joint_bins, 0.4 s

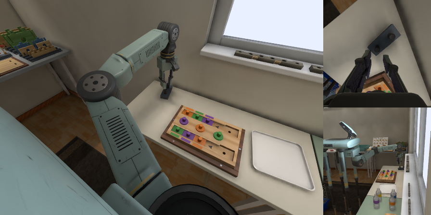R joints -73 102 84 77 79 99 113, 716 327 101, -1 -1 -100, 88 -48 0, 30. Torso joints 585. Base. Camera 223 43 514, 58 37 -73, 54 -84 0

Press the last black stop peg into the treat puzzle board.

128 123 132 126 132 123 128 63 128 128 128 128
